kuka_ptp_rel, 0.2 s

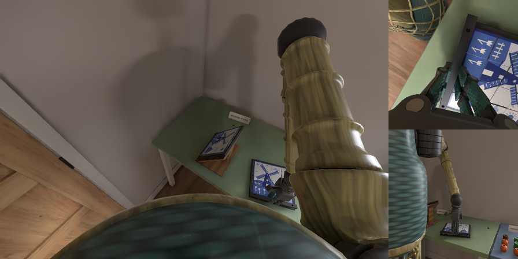R joints 106 14 -25 134 -43 30 -49, 317 -435 46, -6 3 -100, 92 -40 -7, 18. Torso joints 820. Camera 126 -10 883, 63 -8 -77, -12 -99 0

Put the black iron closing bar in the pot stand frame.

PTP_REL {A1 -0.01, A2 0.29, A3 0.17, A4 -0.04, A5 -0.25, A6 -0.24, A7 0.15}
GRIP(0.0)
